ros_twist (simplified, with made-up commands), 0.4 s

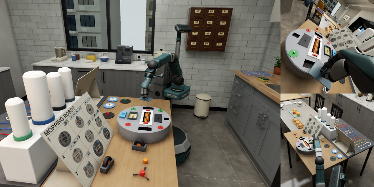R 134 -691 1008, 0 0 -100, 9 -100 0, 1, tips 15 38 124, 24 53 125, 6 54 125. Base. Camera 798 -1645 1495, -56 74 -37, 80 60 2

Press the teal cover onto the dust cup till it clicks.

twist: {linear: {x: 0.000, y: 0.000, z: 0.000}, angular: {x: 0.00, y: 0.00, z: 0.00}}
gripper: {position: 0.000}
thumb: {thumb_x: 0.000, thumb_y: 0.000, thumb_z: 0.000}
index: {index_x: 0.000, index_y: 0.000, index_z: 0.000}
middle: {middle_x: 0.000, middle_y: 0.000, middle_z: 0.000}
cmd_vel: {linear: {x: 0.282, y: -0.020}, angular: {z: -0.356}}
